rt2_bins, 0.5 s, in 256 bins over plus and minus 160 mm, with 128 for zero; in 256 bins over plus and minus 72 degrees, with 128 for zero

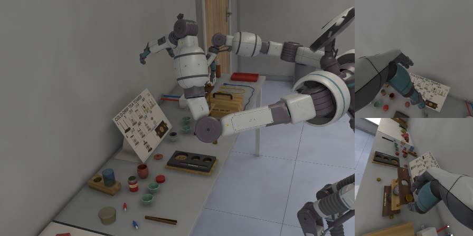R 863 51 295, 1 0 -100, 11 99 0, 37, tips 21 29 154, 33 85 155, 9 86 154. L 754 506 603, 54 -33 -77, -53 -85 0, 119, tips 21 14 152, 30 -130 154, 6 -130 154. Base. Camera -614 1602 1189, 67 -58 -47, -68 -72 -8

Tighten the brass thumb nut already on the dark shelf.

0 122 129 128 129 128 129 178 128 128 129 128 128 128 128 128 128 128 128 128 128 128 128 0 128 128 128 128 128 128 128 128 128 128 128 128
